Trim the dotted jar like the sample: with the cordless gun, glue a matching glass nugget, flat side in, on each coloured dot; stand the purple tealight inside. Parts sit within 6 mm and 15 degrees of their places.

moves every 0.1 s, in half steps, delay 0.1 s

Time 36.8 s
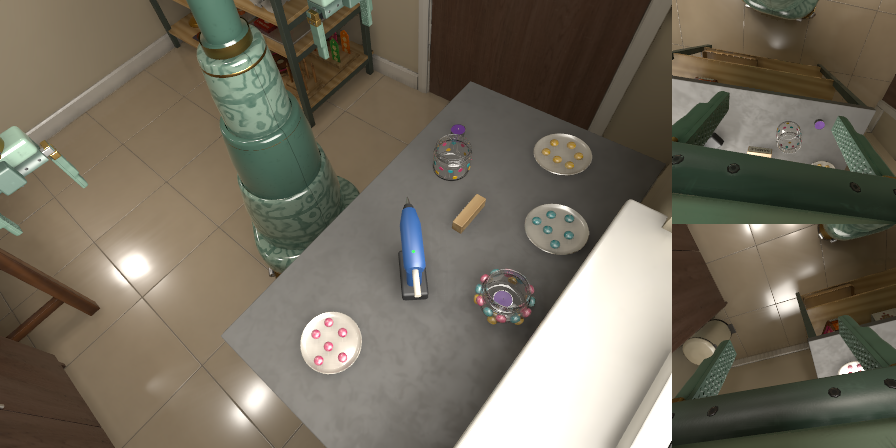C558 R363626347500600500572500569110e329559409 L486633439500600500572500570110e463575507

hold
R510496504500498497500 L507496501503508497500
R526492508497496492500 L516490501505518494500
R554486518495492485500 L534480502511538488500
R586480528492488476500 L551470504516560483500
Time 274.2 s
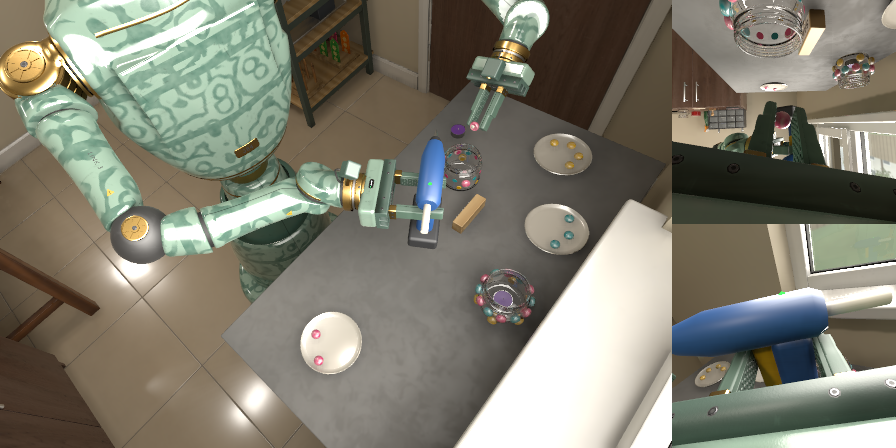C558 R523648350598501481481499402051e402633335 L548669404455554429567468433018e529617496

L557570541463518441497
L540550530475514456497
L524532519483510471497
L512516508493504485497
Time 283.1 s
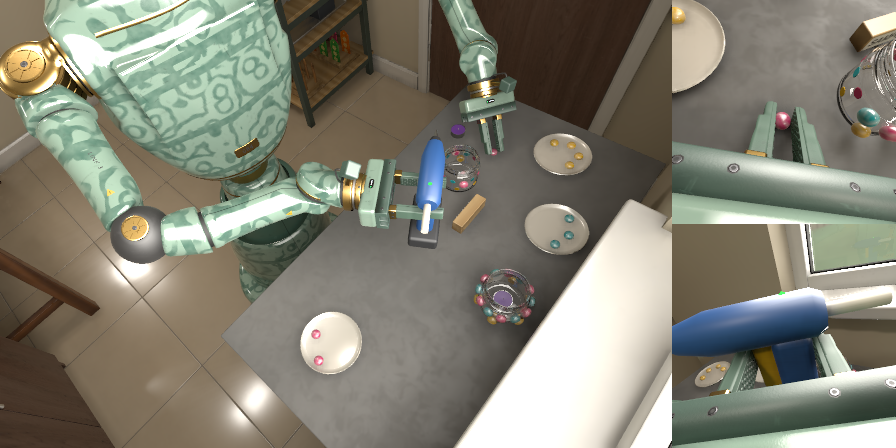C558 R523648350598501480480499402051e403633335 L564703416514571431402499479017e525621503

L498476499
L497450498499494509500
L493428495498488521500
L488410489496478538500
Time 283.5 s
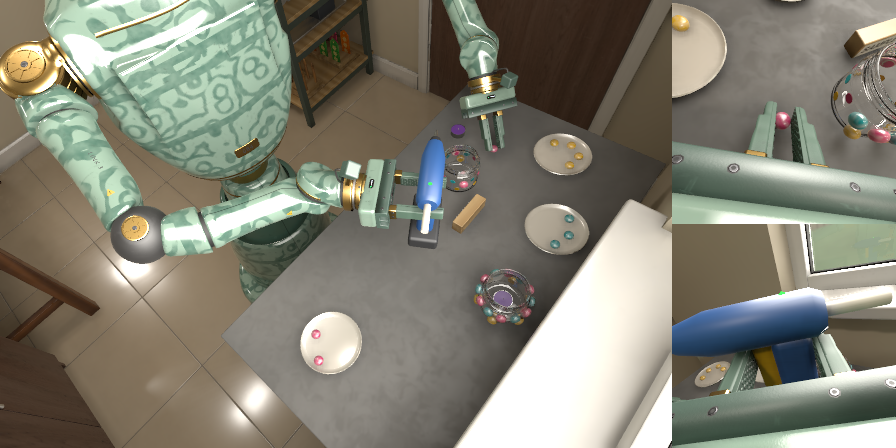C558 R523648350598501480480499402051e403633335 L563698416514571431403497478017e526616503

L481404485492468555500
L473416479493460570500
L468432476495454581500
L465448476499452587500
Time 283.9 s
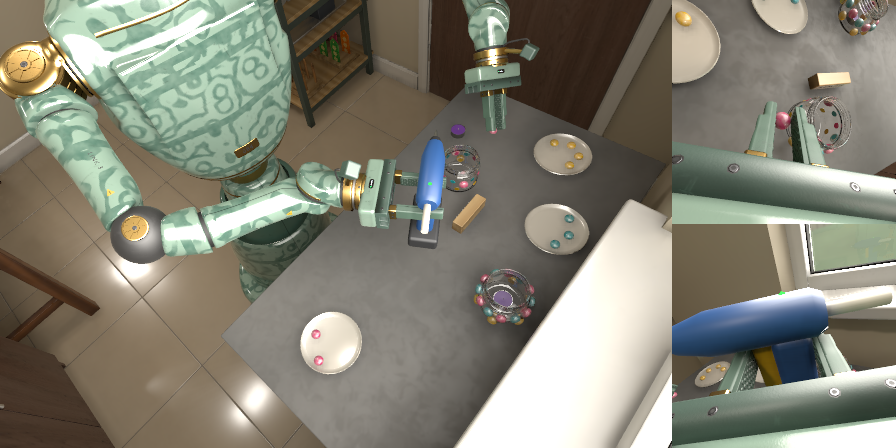C558 R523648350598500480480499402051e403633335 L559680413502571430418461458017e528600503

L464454475504452590500
L462458474509454593500
L462458474513456594500
L462458474519456593500
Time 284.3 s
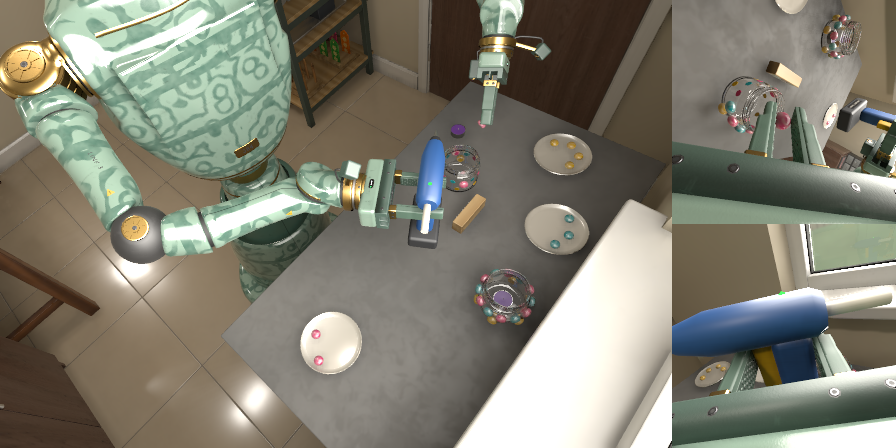C558 R523648350598501480480499402051e403633335 L552670407481568429477426436017e528602502

L461458476526458593500
L461458476533464593500
L461456476539466592500
L461456476545470589500
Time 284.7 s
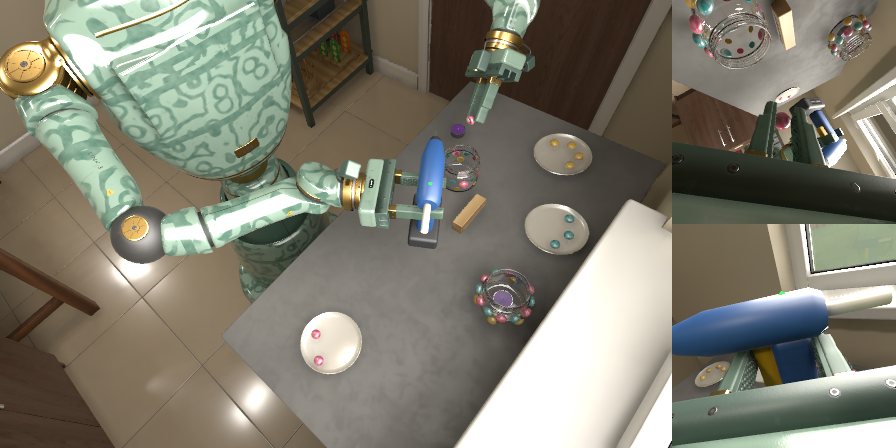C558 R523648350598501480480499402051e403633335 L544661402458559431544448427017e528615500

L460456477551472588500
L460456477558474586500
L460456480563478582500
L462456481569482576500
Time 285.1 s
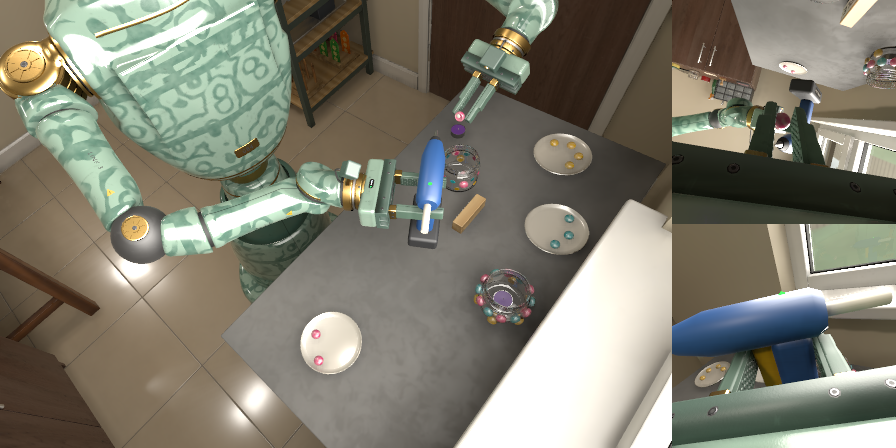C558 R523648350598501480480499402051e403633335 L536652397436549440574515434017e531623490

L463456480572486571500
L466462475565490557500
L469472471553494543500
L474482467532496527500
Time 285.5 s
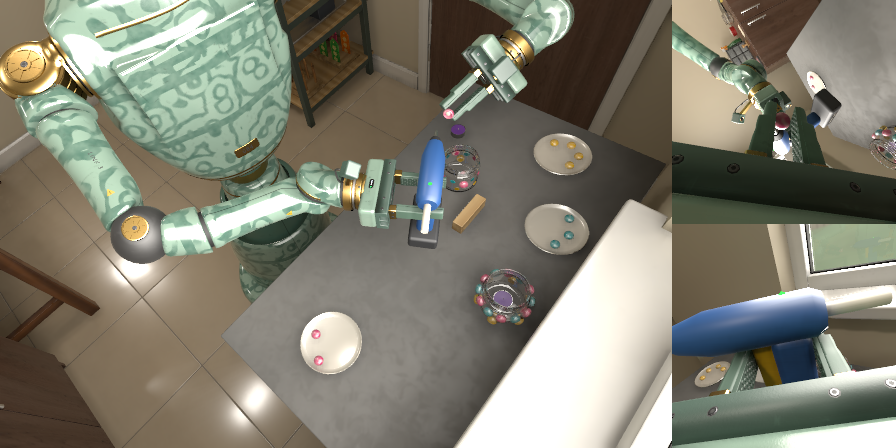C558 R523648350598501480480499402051e403633335 L528643393420539455556576466017e533625478

L478490468515498513500
L485496473
L491498482
L496498492500498500500
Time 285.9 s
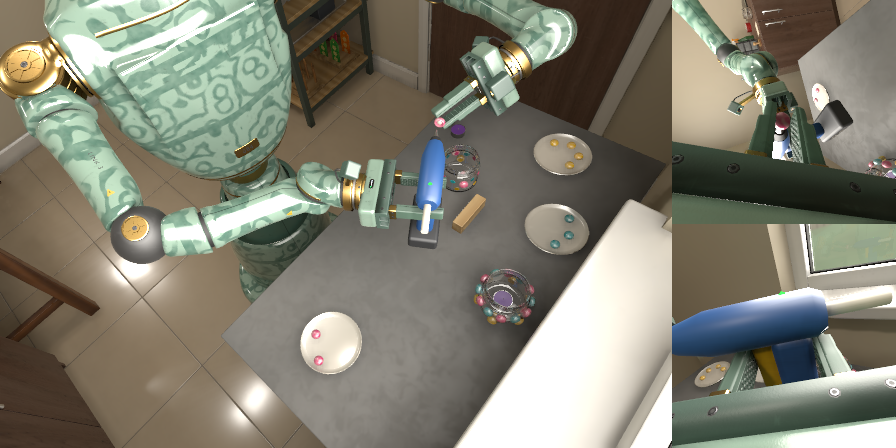C558 R523648350598501480480499402051e403633335 L524641386416535460546587480017e534627470

hold
hold
L498502503
R500498500501500498490 L498504506
